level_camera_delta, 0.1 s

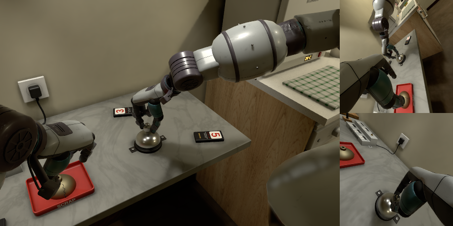R -61 563 712, -1 100 -1, -85 0 53, 9, tips 22 37 153, 24 77 154, 9 56 78. L -207 453 421, -24 95 21, -51 6 -86, 38, tips 22 -18 153, 22 -99 155, 8 -54 93. Camera 640, 1 58 81, 100 -2 0

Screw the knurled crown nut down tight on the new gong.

R501500500501541500491t503514496i503485496m500499501 L500500500500500500499t500500500i500500500m500500500
